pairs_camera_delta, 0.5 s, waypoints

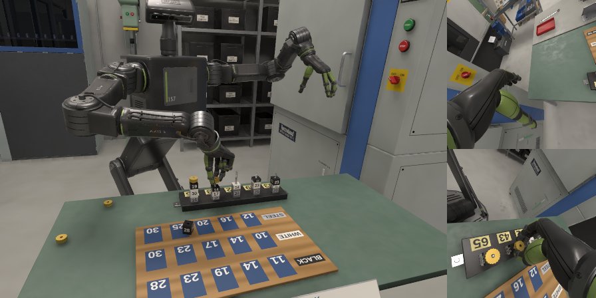R -26 93 872, -3 94 34, 49 -29 83, 18, tips 15 30 124, 24 63 125, 6 63 125, -10 43 56, -22 42 51. L 349 -217 1049, -4 94 34, -71 -26 65, 96, tips 15 12 123, 21 -106 124, 4 -106 125, -13 -107 122, -28 -104 102. Base. Camera 480, 3 -94 -34

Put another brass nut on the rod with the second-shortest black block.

R: position x=+1 y=+6 z=+2 rotation rx=+0.0 ry=+0.1 rz=+0.0 grip=-15 thumb thumb_x=+1 thumb_y=+17 thumb_z=-5 index index_x=-1 index_y=-7 index_z=-2 middle middle_x=+0 middle_y=-9 middle_z=-4 ring ring_x=+0 ring_y=+0 ring_z=+0 little little_x=+0 little_y=+0 little_z=+1 | L: position x=+0 y=+0 z=+0 | base forward=+0 left=+0 turn_left=+0.0
